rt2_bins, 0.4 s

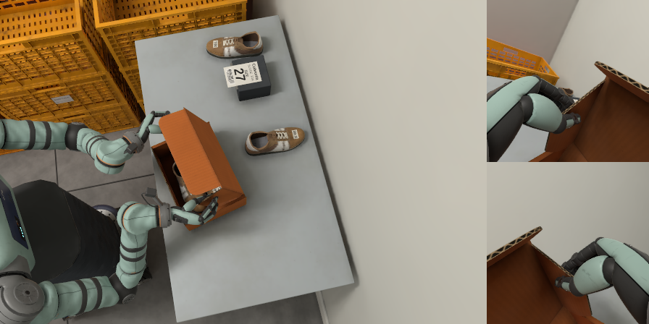R 612 -194 214, 91 32 -26, 35 -94 5, 0, tips 13 34 104, 18 46 106, 3 45 106. L 613 49 212, 90 -34 -27, -36 -93 -4, 0, tips 14 -35 104, 19 -47 105, 4 -46 105. Base. Camera 586 -448 1266, 13 28 -95, 90 -44 0

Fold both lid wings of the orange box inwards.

0 115 124 114 128 128 133 253 128 114 132 129 142 133 127 135 130 116 132 114 129 128 122 255 127 130 129 128 126 129 128 128 128 128 128 128
